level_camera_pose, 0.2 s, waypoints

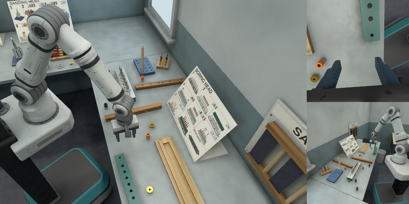R -90 873 583, 0 100 1, -94 0 -33, 63. Base. Camera 1019, 3 73 68, 100 -4 0
R478718396500600501406500467063 B500500500

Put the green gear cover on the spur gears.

R479719381500600500406500465063
